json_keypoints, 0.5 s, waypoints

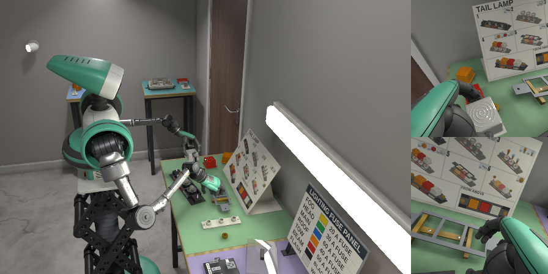R 473 -109 76, 6 29 -96, 96 -27 -3, 53, tips 14 13 124, 24 81 125, 7 81 126, -10 40 66, -21 39 59. L 464 223 110, 4 -44 -89, -100 -7 -1, 50, tips 15 -14 124, 23 -79 125, 7 -79 125, -10 -40 60, -21 -41 54. Base. Camera 9 -1458 1124, 27 84 -46, 96 -29 2
{"right": {"points": [466.8, -143.8, 191.0, 438.2, -99.0, 77.3, 508.7, -119.0, 75.3], "thumb": [14.5, 12.7, 124.0], "index": [23.6, 81.1, 125.3], "middle": [6.7, 80.9, 125.8], "ring": [-9.7, 40.2, 65.6], "little": [-21.2, 38.8, 59.5]}, "left": {"points": [459.1, 276.4, 217.0, 428.6, 220.6, 109.3, 498.8, 225.5, 109.9], "thumb": [15.1, -13.8, 124.3], "index": [23.4, -79.1, 125.4], "middle": [6.6, -79.0, 125.5], "ring": [-9.6, -39.9, 60.2], "little": [-21.0, -40.7, 54.5]}, "base": [0.0, 0.0, 0.000]}

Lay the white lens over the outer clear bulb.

{"right": {"points": [514.0, -237.4, 154.2, 484.8, -173.7, 50.1, 557.6, -181.9, 50.5], "thumb": [14.2, 12.3, 124.2], "index": [23.3, 81.2, 125.3], "middle": [6.6, 80.9, 125.8], "ring": [-9.8, 40.7, 65.8], "little": [-20.9, 38.8, 59.6]}, "left": {"points": [431.3, 165.2, 221.3, 405.1, 108.9, 114.7, 461.8, 111.5, 114.6], "thumb": [16.0, -33.1, 121.3], "index": [23.4, -70.1, 124.4], "middle": [6.4, -67.8, 123.1], "ring": [-10.5, -41.6, 56.8], "little": [-21.4, -41.5, 51.5]}, "base": [0.0, 0.1, 0.000]}
